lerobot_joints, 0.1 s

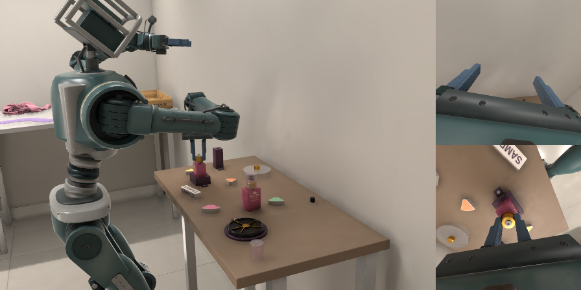R joints 79 4 -86 94 -101 94 -158, 378 71 99, 0 0 -100, -92 39 0, 26. L joints 7 103 35 141 67 -40 -112, 402 204 501, 91 -40 -7, -40 -91 11, 110. Torso joints 423. Base. Camera -140 -1397 595, 36 89 -28, 92 -39 -4
{"right_j1.pos": 78.7, "right_j2.pos": 3.7, "right_j3.pos": -85.8, "right_j4.pos": 93.7, "right_j5.pos": -101.0, "right_j6.pos": 93.9, "right_j7.pos": -157.5, "right_grip.pos": 24, "left_j1.pos": 7.3, "left_j2.pos": 102.5, "left_j3.pos": 35.3, "left_j4.pos": 141.1, "left_j5.pos": 66.8, "left_j6.pos": -40.2, "left_j7.pos": -111.6, "left_grip.pos": 100, "t1.pos": 422.9, "forward.pos": 0.0, "left.pos": 0.0, "turn_left.pos": 0.0}

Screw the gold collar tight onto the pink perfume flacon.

{"right_j1.pos": 76.9, "right_j2.pos": 3.5, "right_j3.pos": -84.0, "right_j4.pos": 93.8, "right_j5.pos": -102.8, "right_j6.pos": 95.7, "right_j7.pos": -129.8, "right_grip.pos": 0, "left_j1.pos": 7.3, "left_j2.pos": 102.8, "left_j3.pos": 35.4, "left_j4.pos": 140.8, "left_j5.pos": 67.1, "left_j6.pos": -40.1, "left_j7.pos": -111.7, "left_grip.pos": 100, "t1.pos": 421.5, "forward.pos": 0.0, "left.pos": 0.0, "turn_left.pos": 0.0}
